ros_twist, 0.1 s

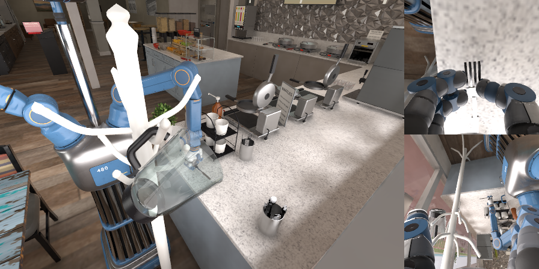R 360 -293 1567, 12 48 -87, -97 26 0, 115, tips 0 -72 116, 15 70 117, -15 70 117. L 284 411 975, 0 1 -100, -14 99 1, 10, tips 0 17 108, 15 -16 110, -15 -16 110. Camera 991 -26 1749, -68 47 -56, 56 83 2

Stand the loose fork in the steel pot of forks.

right_twist: {linear: {x: 0.000, y: 0.000, z: 0.000}, angular: {x: 0.00, y: 0.00, z: 0.00}}
right_gripper: {position: 0.115}
right_thumb: {thumb_x: 0.000, thumb_y: 0.000, thumb_z: 0.000}
right_index: {index_x: 0.000, index_y: 0.000, index_z: 0.000}
right_middle: {middle_x: 0.000, middle_y: 0.000, middle_z: 0.000}
left_twist: {linear: {x: 0.024, y: 0.053, z: 0.069}, angular: {x: 0.21, y: 0.16, z: -0.27}}
left_gripper: {position: 0.000}
left_thumb: {thumb_x: 0.000, thumb_y: 0.000, thumb_z: 0.000}
left_index: {index_x: 0.000, index_y: 0.000, index_z: 0.000}
left_middle: {middle_x: 0.000, middle_y: 0.000, middle_z: 0.000}
